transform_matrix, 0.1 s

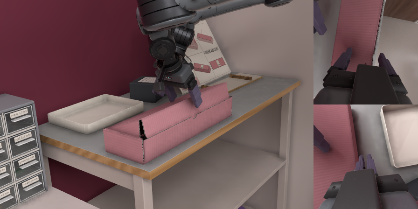R 660 -88 102, 15 57 -81, 99 -14 8, 12. L 520 -12 114, -4 -49 -87, -99 13 -2, 82. Base. Camera -26 971 464, 52 -80 -31, -84 -53 -5
right matrix: 0.066 0.987 0.147 0.660 0.812 -0.139 0.567 -0.088 0.580 0.082 -0.810 0.102; gripper: 0.012
left matrix: -0.123 -0.991 -0.043 0.520 -0.864 0.129 -0.487 -0.012 0.488 -0.023 -0.873 0.114; gripper: 0.082
base: 0.000 0.000 0.000

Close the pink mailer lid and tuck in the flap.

right matrix: 0.006 0.968 0.251 0.666 0.848 -0.138 0.512 -0.124 0.530 0.210 -0.822 0.106; gripper: 0.030
left matrix: -0.117 -0.991 -0.060 0.512 -0.868 0.132 -0.479 -0.012 0.483 -0.004 -0.876 0.093
